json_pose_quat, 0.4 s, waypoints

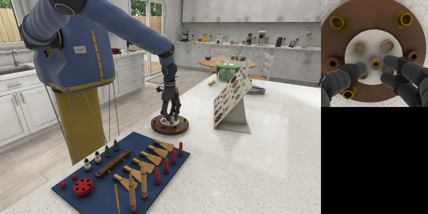R 707 144 68, -1 10 -100, -6 99 10, 22, tips 0 -23 177, 15 22 178, -15 21 178. Base. Camera 1274 -556 530, -62 67 -42, 73 68 0
{"arm": {"position": [0.707, 0.144, 0.068], "rotation": [0.005, 0.029, -0.998, -0.049], "gripper": 0.022, "thumb": [0.000, -0.023, 0.177], "index": [0.015, 0.022, 0.178], "middle": [-0.015, 0.021, 0.178]}, "base": [0.000, 0.000, 0.000]}

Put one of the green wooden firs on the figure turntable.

{"arm": {"position": [0.704, 0.108, 0.093], "rotation": [0.002, -0.016, -0.999, -0.045]}}
